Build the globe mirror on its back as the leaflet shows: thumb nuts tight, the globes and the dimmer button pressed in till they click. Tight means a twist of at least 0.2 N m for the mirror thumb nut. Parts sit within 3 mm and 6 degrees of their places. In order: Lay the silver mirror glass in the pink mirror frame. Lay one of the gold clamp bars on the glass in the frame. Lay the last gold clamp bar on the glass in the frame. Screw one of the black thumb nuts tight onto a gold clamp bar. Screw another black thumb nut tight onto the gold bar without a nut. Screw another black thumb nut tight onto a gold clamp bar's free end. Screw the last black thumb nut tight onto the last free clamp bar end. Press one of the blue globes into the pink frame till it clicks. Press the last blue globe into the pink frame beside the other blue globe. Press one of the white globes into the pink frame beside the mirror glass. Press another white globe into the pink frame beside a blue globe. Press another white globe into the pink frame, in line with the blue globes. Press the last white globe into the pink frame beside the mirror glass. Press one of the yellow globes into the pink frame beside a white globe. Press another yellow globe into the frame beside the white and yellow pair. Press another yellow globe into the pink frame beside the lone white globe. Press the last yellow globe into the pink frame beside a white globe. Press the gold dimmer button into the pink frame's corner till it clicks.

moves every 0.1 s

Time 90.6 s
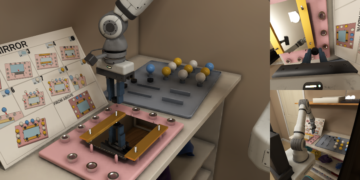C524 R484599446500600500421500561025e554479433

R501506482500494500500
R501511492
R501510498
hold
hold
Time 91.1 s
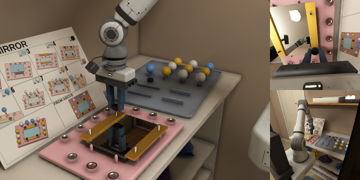C524 R484602439500600501417500555025e552480431

hold
R500501500
R500503500499500500500
R500505500
R500506501
R500506500
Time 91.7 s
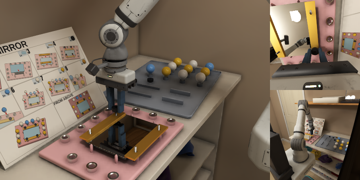C524 R484603439500600500417500555025e551481431

R500505500
R500505500
R500505500
R500505500
R500500500
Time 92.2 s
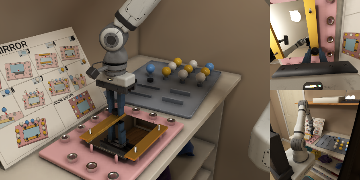C524 R484606439500600500417500555025e550482431

hold
hold
hold
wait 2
R500500500500522500500
R500500500500544500500
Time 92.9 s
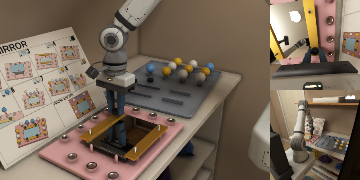C524 R484606439500600500423500563025e550482431

R500500500500556500500
R500500500500557500500
R500500500500558500500
R500500500500558499500
R500500500500557499500
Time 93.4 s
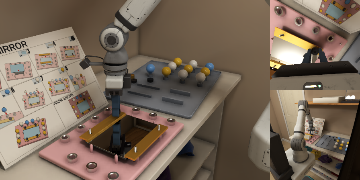C524 R484606439500600500512500599025e550482431

R500500500500557500500
R500500500500557500500
R500500500500557500500
R500500500500557500500
R500500500500558500500
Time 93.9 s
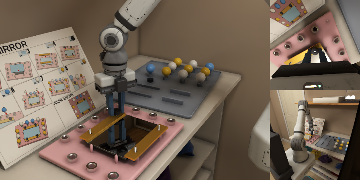C524 R484606439500600500590500544025e550482431

R500500500500558500500
R500500500500557500500
R500500500500557500500
R500500500500557500500
R500500500500558500500
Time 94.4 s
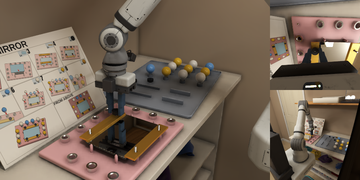C524 R484606439500600500585500447025e550482431

R500500500500558500500
R500500500500557500500
R501500500500554500515
R501500500500535500509
R500500500500514500500
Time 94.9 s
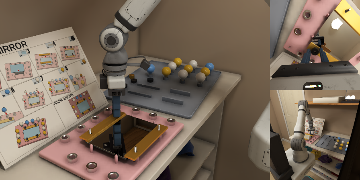C524 R484606439500600500511500401035e550482431

hold
R500500500500500500500
hold
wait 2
R500500500500477500500
R500500500500454500500
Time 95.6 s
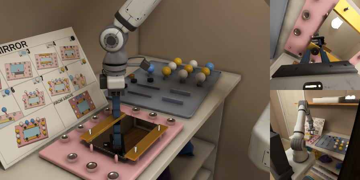C524 R484606439500600500519500402034e550482431

R500500500500442500500
R500500500500441500500
R500500500500440500500
R500500500500440500500
R500499500500441500500
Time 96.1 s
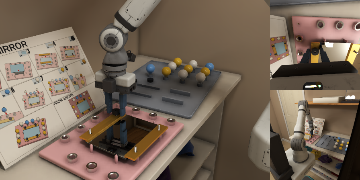C524 R484606439500600500594500467034e550482431

R501499500499441500500
R501500500499441500500
R500500500500441500500
R500500500500441500500
R500500500500440500500
